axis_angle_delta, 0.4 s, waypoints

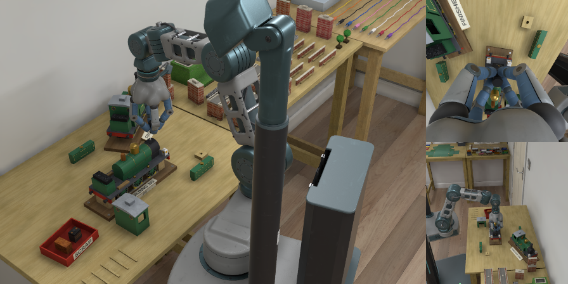R 416 -302 155, 0 0 -100, -61 79 0, 12, tips 0 -14 157, 15 0 158, 0 17 157, -16 0 158. Base. Camera -258 888 1121, 30 -74 -60, -93 -37 -1

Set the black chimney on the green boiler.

position: 0.0 2.1 -0.2; rotation: 0.00 0.00 1.00 16.3; gripper: 0.0; thumb: 0.0 0.9 -0.5; index: -1.5 0.0 -0.8; middle: 0.0 -1.5 -0.8; ring: 1.5 0.0 -0.8
base: 0.0 0.0 0.0
